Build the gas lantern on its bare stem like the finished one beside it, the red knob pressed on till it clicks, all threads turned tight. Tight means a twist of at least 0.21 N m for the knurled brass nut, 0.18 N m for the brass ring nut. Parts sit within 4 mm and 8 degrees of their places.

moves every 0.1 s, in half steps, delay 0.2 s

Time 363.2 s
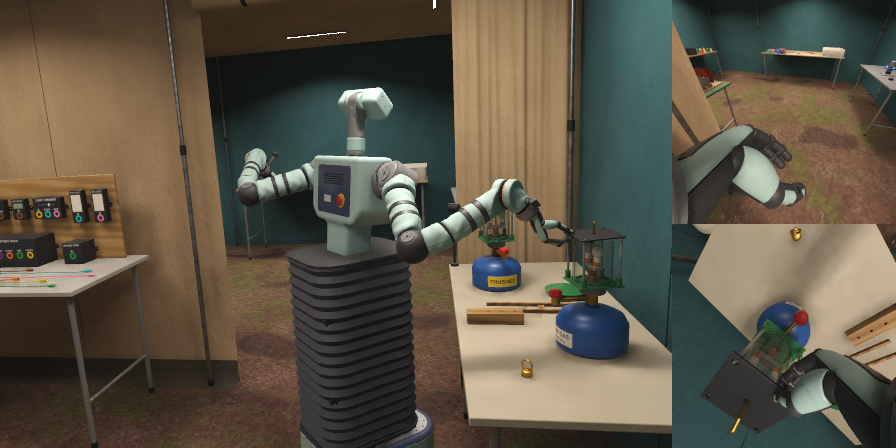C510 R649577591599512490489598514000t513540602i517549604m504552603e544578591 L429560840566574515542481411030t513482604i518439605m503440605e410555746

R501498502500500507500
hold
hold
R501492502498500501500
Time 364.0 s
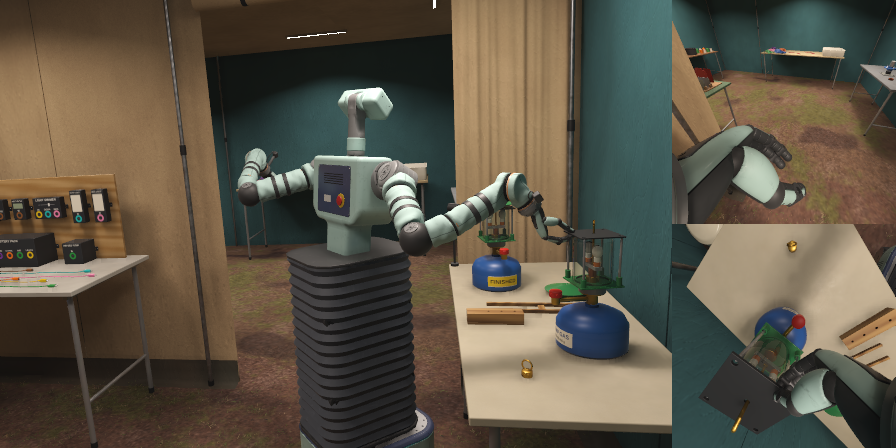C510 R649575591598517490484598513000t512540602i517549604m504552604e546573589 L429560840566574515542481411030t513482604i518439605m503440605e410555746

R501488502
hold
hold
hold
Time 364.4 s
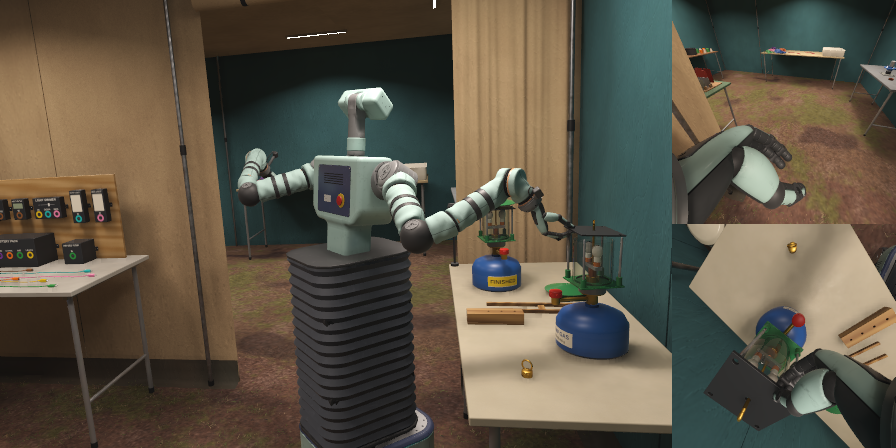C510 R649573591598517490484598513000t513540602i517549604m504552603e546572588 L429560840566574515542481411030t513482604i518439605m503440605e410555746

hold
R501496502499498491500
R501496502498496487500
R500498503498498490500
hold
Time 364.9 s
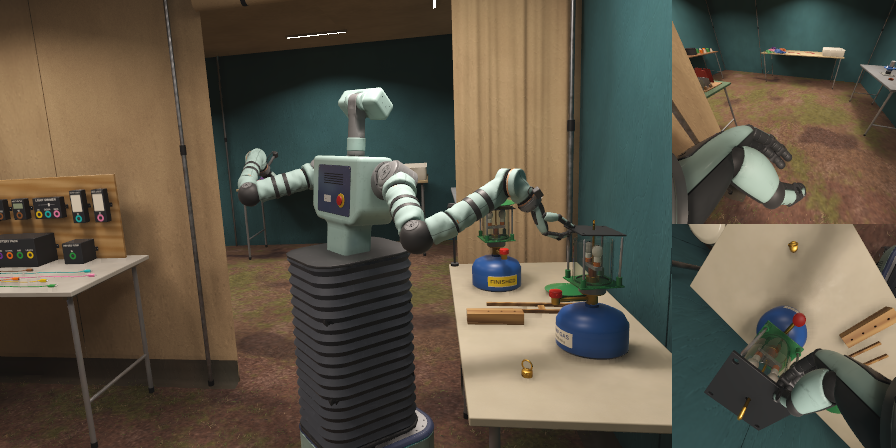C510 R650573591599513491488598513000t513540602i517549604m504552603e545575590 L429560840566574515542481411030t513482604i518439605m503440605e410555746

hold
hold
R504496502503498508500t508532477i499473484m500489495
R506496501506496515500
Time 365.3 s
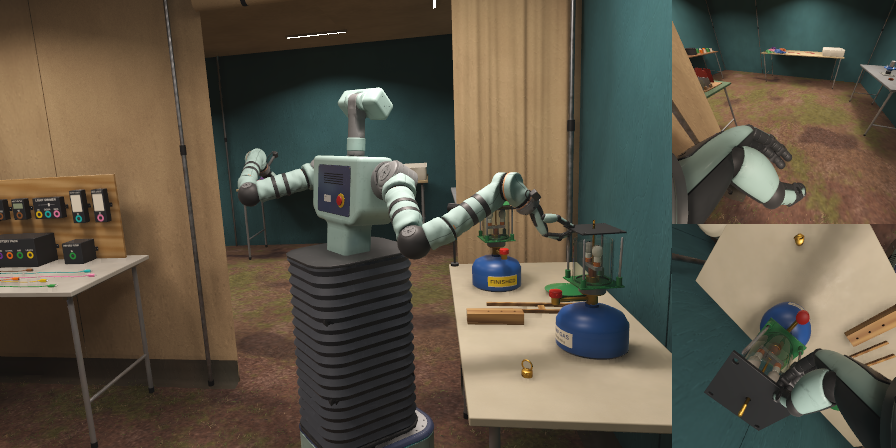C510 R649573591599510491491599512000t513540602i517549604m504552603e545576590 L429560840566574515542481411030t513482604i518439605m503440605e410555746

R504500499504498512500e511482492
R501504502
R501510502
R501512502
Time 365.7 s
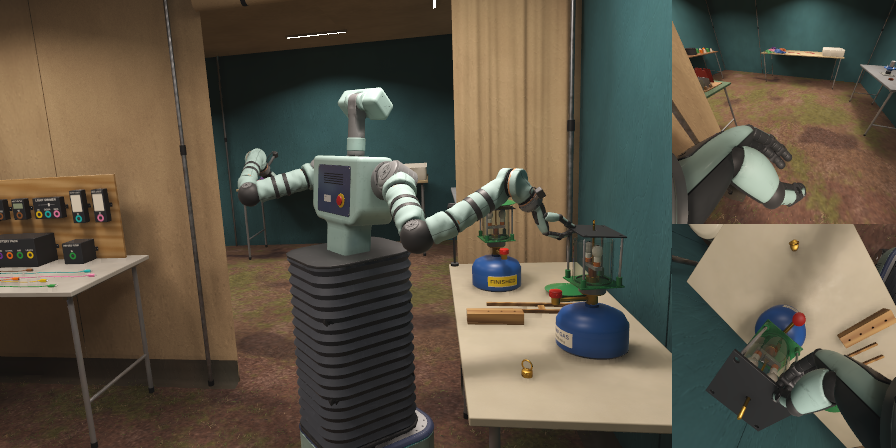C510 R650573591598518493483597514000t514539602i518549604m504550603e547572589 L429560840566574515542481411030t513482604i518439605m503440605e410555746

R502510503t506533476m500492496
R502506503
R501504502
hold
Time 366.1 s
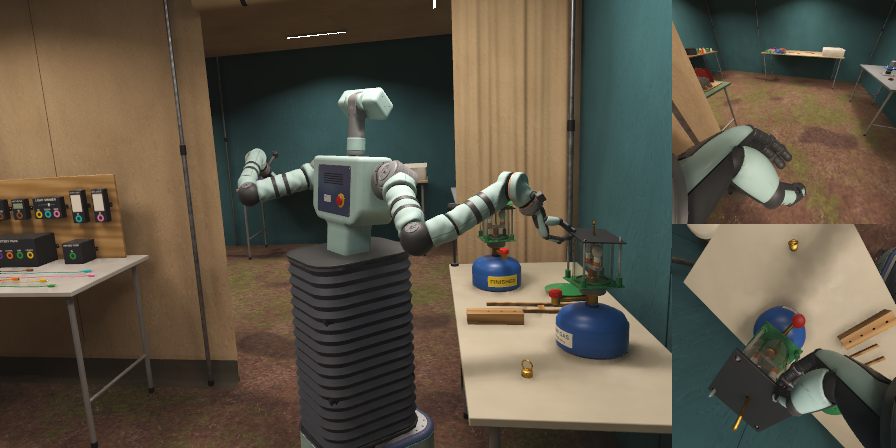C510 R650576591598518493483598514000t514539602i518549604m504550603e546574589 L429560840566574515542481411030t513482604i518439605m503440605e410555746

hold
hold
Rt503519490i499486494m500495498
Rt501500500i500499500m500499500
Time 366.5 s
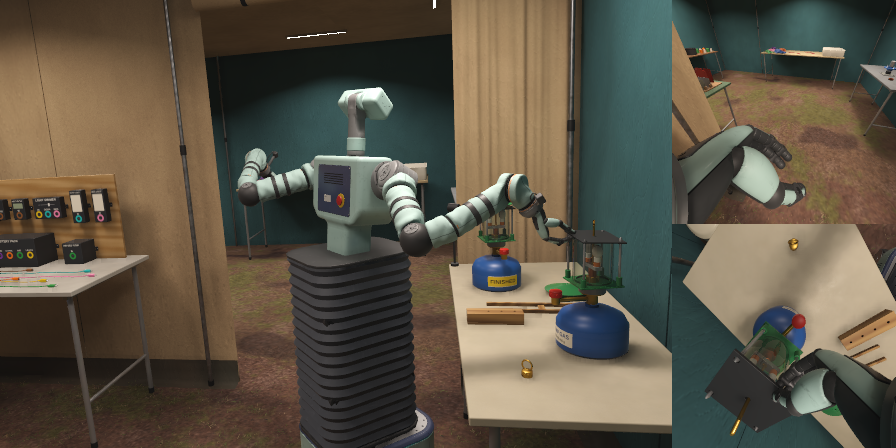C510 R650577591598518493483598514000t513540602i518549604m504551603e546574589 L429560840566574515542481411030t513482604i518439605m503440605e410555746

Rt500499500i500501500m500501500
Rt500499500i500501500m500502500
Rt500499500i500502500m500502500
Rt500498500i500503500m500503500
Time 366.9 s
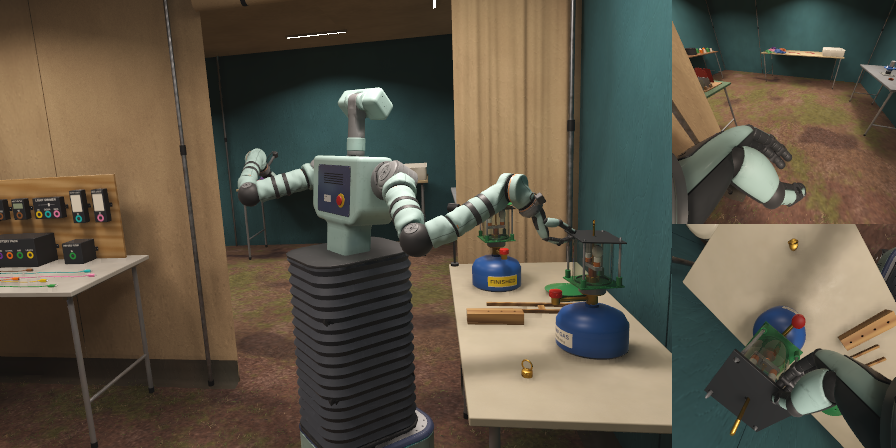C510 R650577591598518493483598514002t513537603i518550604m504552604e546574589 L429560840566574515542481411030t513482604i518439605m503440605e410555746

Rt500488500i500508500m500506500
Rt500486501i500511501m500505501
Rt500489501i500513501m500503501
Ri501514502m500499501
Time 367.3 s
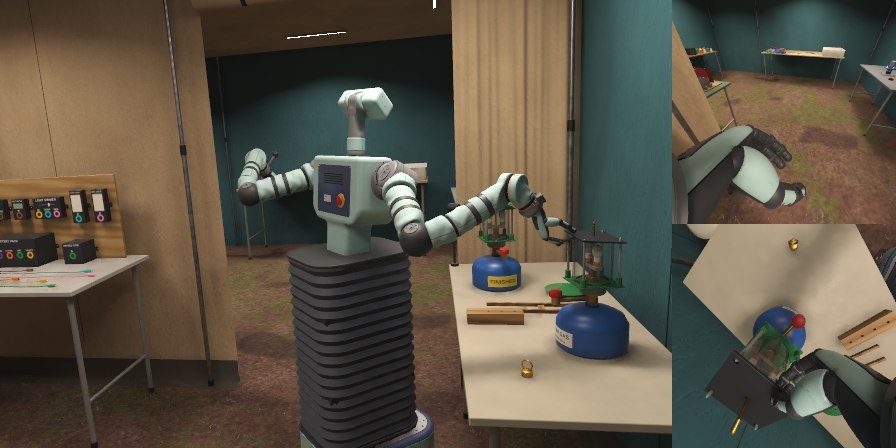C510 R650576591598518493483598514011t513531603i517552603m504557604e546574589 L429560840566574515542481411030t513482604i518439605m503440605e410555746

R500502503i501515502m500499501
R495502503i501516502
R495506503i500517502m500499500
R497512502i500518502
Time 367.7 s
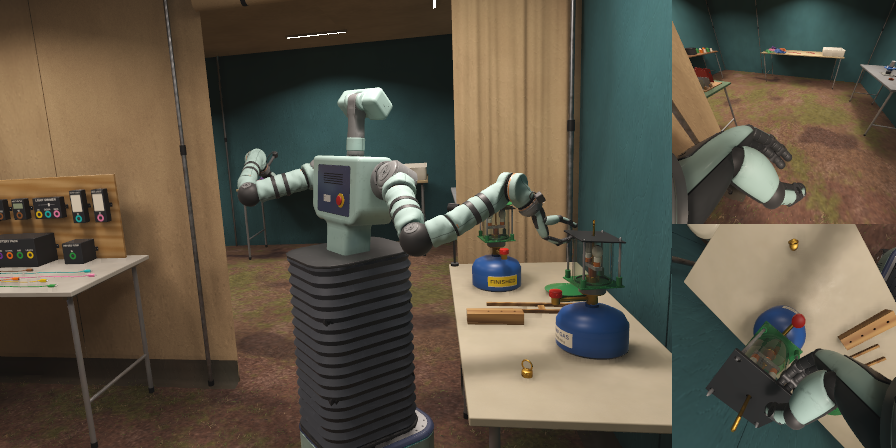C510 R649576591598518493484598514020t513523604i518554603m504557605e546574589 L429560840566574515542481411030t513482604i518439605m503440605e410555746

R498518501t500499500i500519502
R500520500i500521503
R497520502i501525503
R491516504i501528503
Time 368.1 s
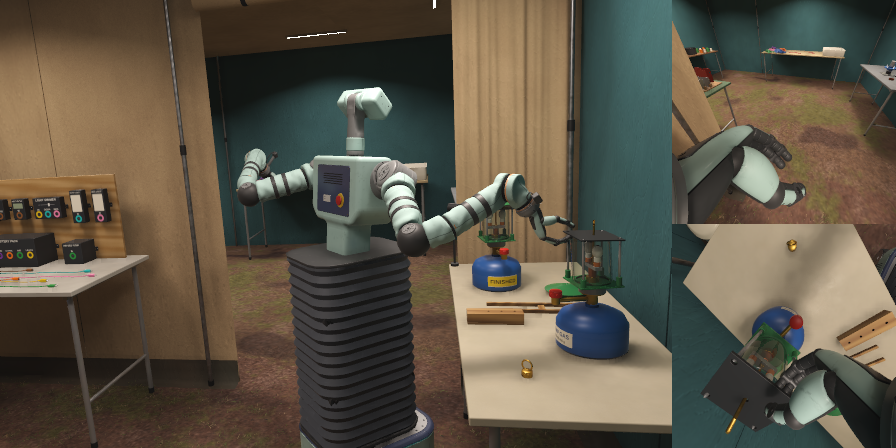C510 R648577592598517493484598514018t513523604i517551603m504555605e545575590 L429560841566574515542481411030t513482604i518439605m503440605e410555746

R485514506i501531502
R479514508i501533502m500503501
R477508509i501522501m500501501
R478498510i500489500
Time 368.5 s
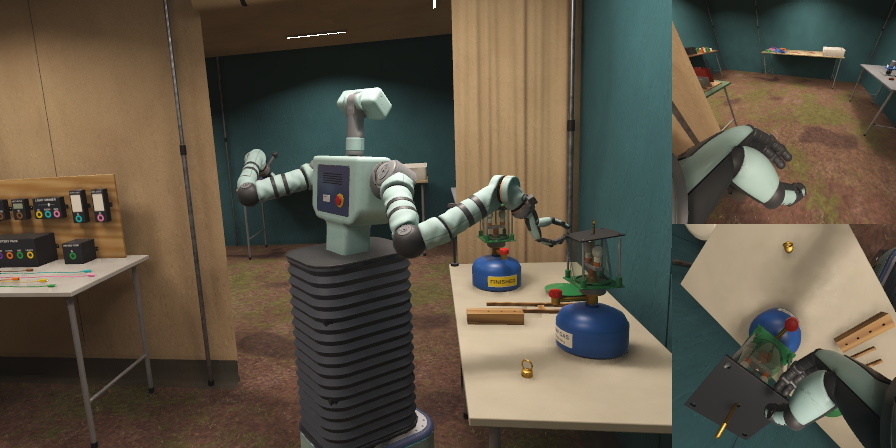C510 R644579593598518493483598514028t513522604i518568606m504556605e540576590 L429560841566574515542481411030t513482604i518439605m503440605e410555746

R484496509i499479500
R492496506i499480499
R498498504
hold
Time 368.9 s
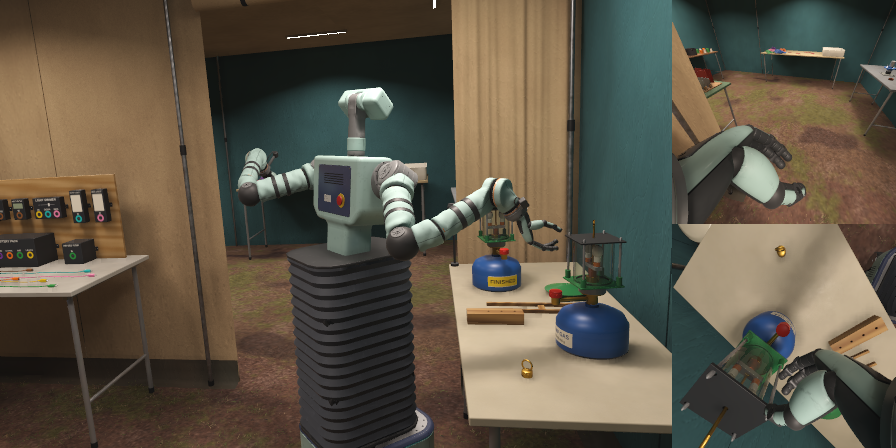C510 R640579595598518493483598514026t513522604i518564606m504557606e536576591 L429560840566574515542481411030t513482604i518439605m503440605e410555746

hold
hold
hold
R494500519t500496500i500504500m500504499e499508506
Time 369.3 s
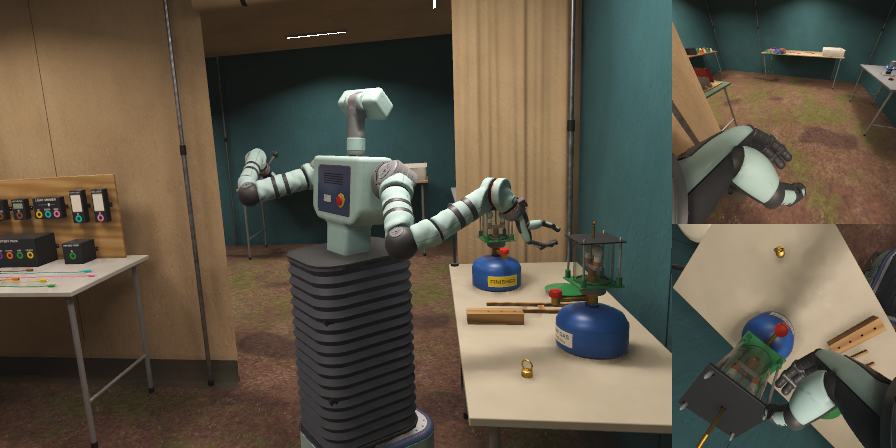C510 R640579595598518493483598514022t513522604i517557605m504557606e536576591 L429560840566574515542481411030t513482604i518439605m503440605e410555746

R491506540501500502500
R505520563509502506500m500503500
R522538577516502513500
R537550584518500519500
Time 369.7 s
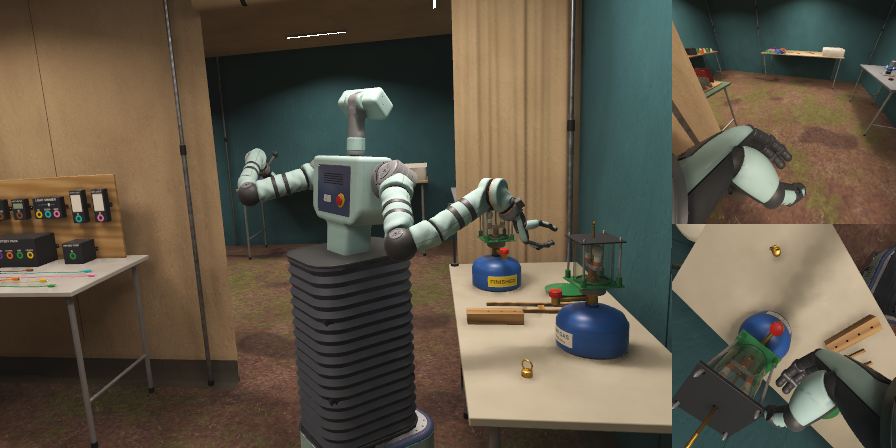C510 R639581600598519493482597516029t513519604i517560605m504560605e537578591 L429560840566574515542481411030t513482604i518439605m503440605e410555746

R545558588522496524500e574500502
R546560590521494527500e583502508
R546560590517490527500e588496512
R545558588512486531500e593494518
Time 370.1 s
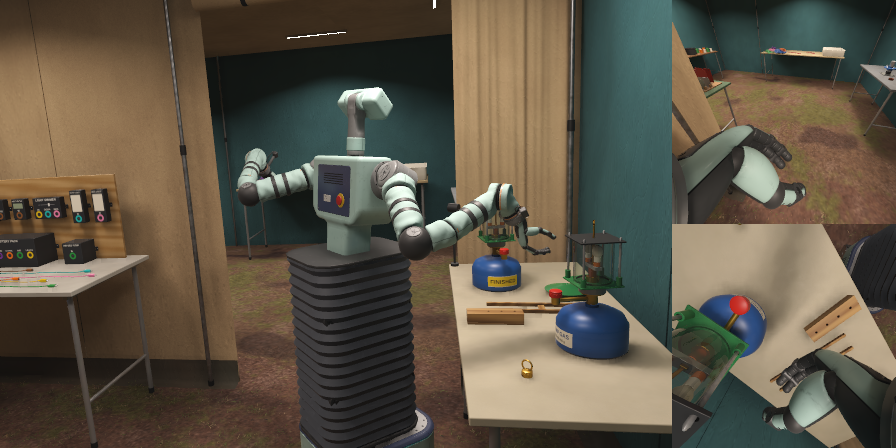C510 R647593619594534497468590530030t512518604i517561605m504561605e553577592 L429560840566574515542481411030t513482604i518439605m503440605e410555746

R546558590509484530500
R547560589502480528500
R547560589497476527500
R546558590491476526500e597512566
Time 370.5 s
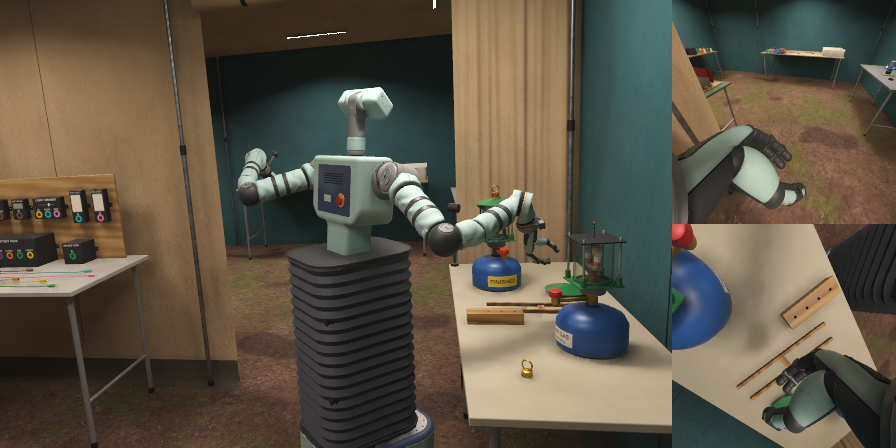C510 R656608639584554510446578532030t512518604i517561605m504561605e574577598 L429560840566574515542481411030t513482604i518439605m503440605e410555746

R546558590486474522500
R547560592483474517500
R546560590479476512500
R543560590476476507500
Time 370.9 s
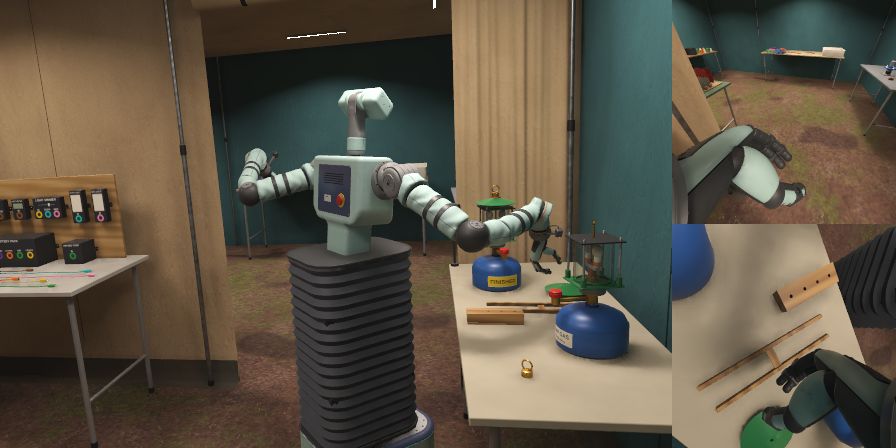C510 R666622659570569519429569513030t512518604i517561605m504561605e595580615 L430560840566574515542481411030t513482604i518439605m503440605e410555746

R539560585476480504500
R531556569480486502500
R521548551484490499500
R511534529492494499500
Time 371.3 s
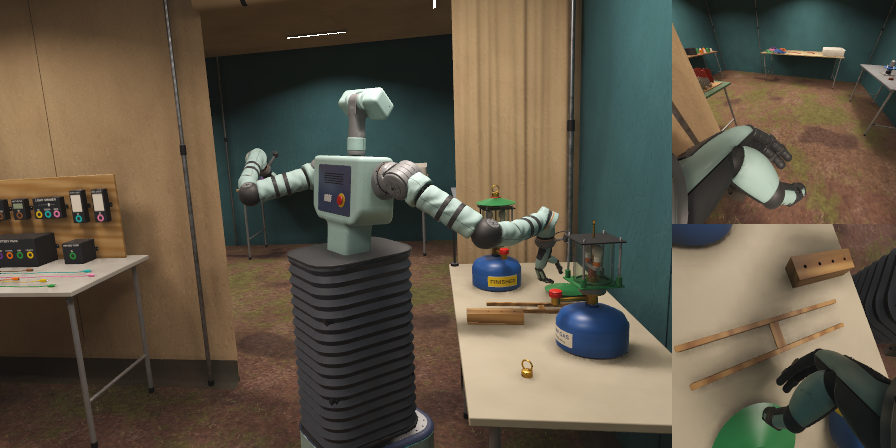C510 R675636678563576516424565490030t513518604i517561605m504561605e607583639 L430560841566574515542481411030t513482604i518439605m503440605e410555746

R504522512
R500512503
hold
hold
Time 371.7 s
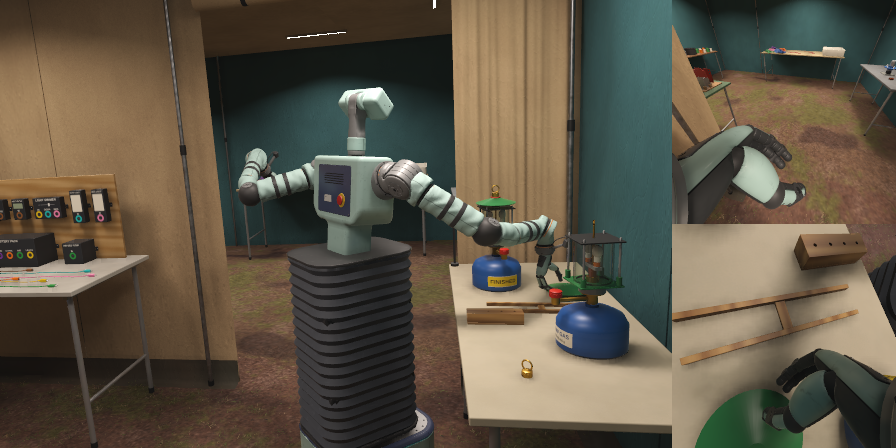C510 R678644684562577514425564484030t513518604i517561605m504561605e608585646 L430560841566574515542481411030t513482604i518439605m503440605e410555746

R500498500
hold
hold
hold
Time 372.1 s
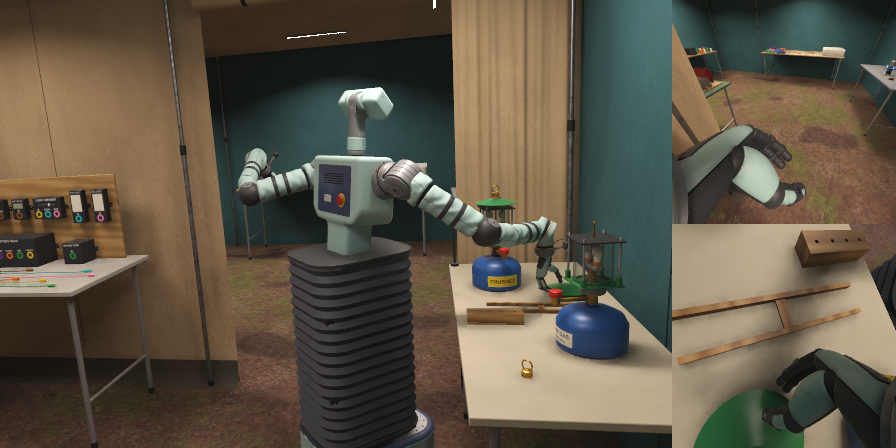C510 R678644684563577514425564484030t513518604i517561605m504561605e608585646 L430560841566574515542481411030t513482604i518439605m503440605e410555746

hold
R499496498
R498496497
hold
R499498498
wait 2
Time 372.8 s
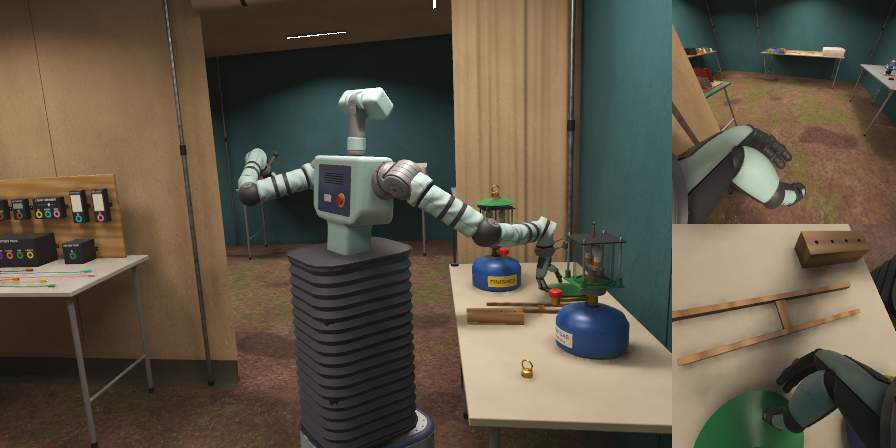C510 R678644683563577514425564484030t513518604i517561605m504561605e608585645 L430560841566574515542481411030t513482604i518439605m503440605e410555746

R500504500
R500512500
R503514500
R503514500
R503514500
